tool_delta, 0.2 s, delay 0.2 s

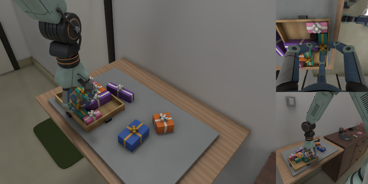R -183 446 472, 0 100 -1, -97 0 -23, 38, tips 0 -27 147, 23 14 146, -24 14 146. Base. Camera 528, 1 64 77, 100 -2 0

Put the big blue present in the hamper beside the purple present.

R547441480500500514501t500500500i500500500m500500500 B500500500
